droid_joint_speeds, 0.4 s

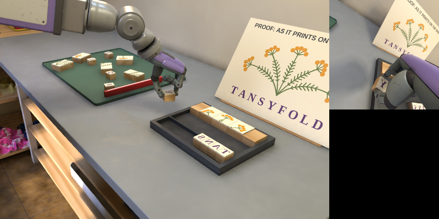R joints 26 78 29 5 -41 -8, 605 -244 81, 0 1 -100, 94 -35 -1, 10, tips 15 24 122, 16 66 123, 7 32 70, -8 28 65, -17 31 57. Torso joints 710. Base. Camera 99 -868 443, 55 70 -46, 79 -61 2

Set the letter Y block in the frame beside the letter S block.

[0.54, 0.04, 0.112, 0.81, -0.39, -1.49, 1.00, 0.000, 0.000, 0.000, 0.000, 0.000, 0.000, 0.000, 0.000, 0.000, 0.000, 0.000, 0.000, 0.000, 0.000, 0.000, 0.000, 0.000, 0.000, 0.000]
